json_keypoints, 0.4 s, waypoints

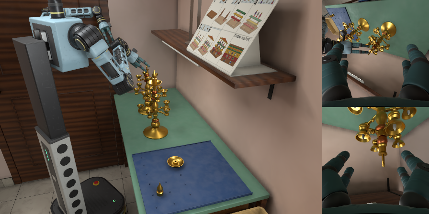R 503 -69 354, 70 -10 -70, 14 99 0, 95, tips 18 -56 131, 19 56 131, -19 55 131, -19 -55 131. L 460 202 485, -2 -59 -81, 56 66 -50, 112, tips 19 66 131, 19 -66 131, -19 -66 131, -19 66 131. Base. Camera -424 -1176 782, 63 63 -45, 71 -71 -1
{"right": {"points": [418.2, -57.3, 438.7, 494.5, -126.3, 354.1, 510.8, -11.9, 354.4], "thumb": [18.5, -55.7, 131.1], "index": [18.6, 56.0, 131.2], "middle": [-18.6, 55.0, 131.3], "ring": [-18.6, -54.7, 131.2]}, "left": {"points": [461.6, 272.8, 582.1, 496.5, 245.5, 452.6, 422.9, 158.1, 518.2], "thumb": [18.6, 66.1, 131.0], "index": [18.6, -66.1, 131.0], "middle": [-18.6, -66.1, 131.0], "ring": [-18.6, 66.1, 131.0]}, "base": [0.0, 0.0, 0.000]}

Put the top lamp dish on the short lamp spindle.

{"right": {"points": [411.7, -217.1, 467.8, 485.1, -282.9, 378.1, 497.2, -167.7, 378.3], "thumb": [18.5, -56.3, 130.8], "index": [18.6, 56.2, 130.5], "middle": [-18.6, 55.4, 131.3], "ring": [-18.6, -55.2, 131.1]}, "left": {"points": [461.8, 271.4, 582.3, 496.8, 244.3, 452.8, 423.2, 156.9, 518.2]}}
